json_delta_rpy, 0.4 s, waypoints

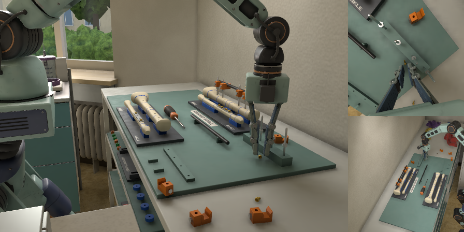R 585 -222 49, 0 0 -100, 86 -52 0, 14. Base. Camera 130 -842 357, 32 90 -29, 94 -34 0

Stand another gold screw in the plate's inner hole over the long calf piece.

{"arm": {"position": {"x": 0.0, "y": -0.3, "z": -18.3}, "rotation": {"roll": 0.0, "pitch": 0.0, "yaw": 1.0}}, "base": {"forward": -0.1, "left": 0.1, "turn_left": 0.0}}
